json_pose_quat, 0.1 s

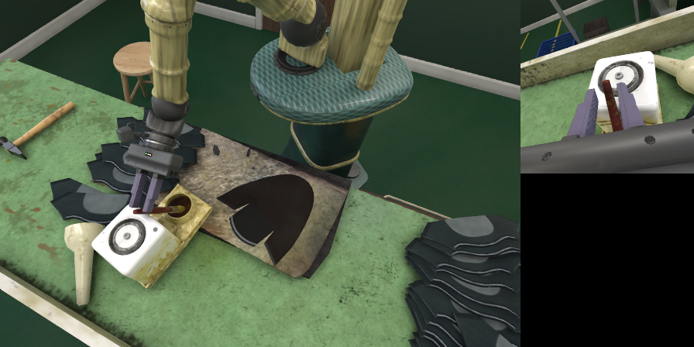R 544 282 190, 53 69 -49, 74 -66 -13, 26. Camera 406 645 758, -19 -52 -84, -94 34 0
{"arm": {"position": [0.544, 0.282, 0.190], "rotation": [0.256, -0.800, -0.326, -0.433], "gripper": 0.026}}

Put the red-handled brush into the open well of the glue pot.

{"arm": {"position": [0.541, 0.279, 0.192]}}
